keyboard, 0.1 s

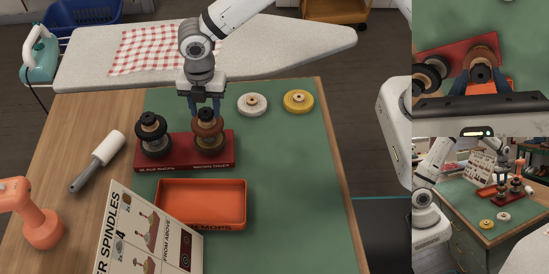R -78 727 700, -1 100 1, 98 1 -18, 47. Base. Camera 903, -8 76 65, 99 10 0

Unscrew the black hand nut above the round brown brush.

> r1 x40
